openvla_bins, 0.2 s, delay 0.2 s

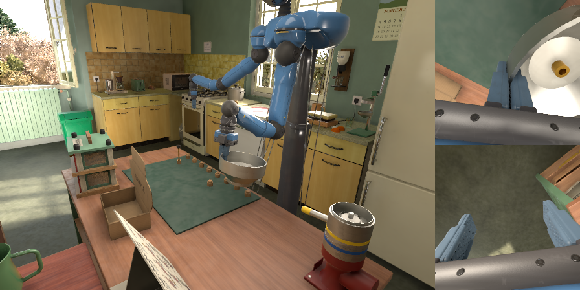R -197 -329 2100, -2 94 33, 14 33 -93, 94. L 25 61 1125, -12 96 25, 87 23 -44, 6. Base. Camera 1453, 2 -94 -34

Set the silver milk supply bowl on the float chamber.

128 128 128 128 128 128 255 146 128 93 121 113 127 1 128 128 128
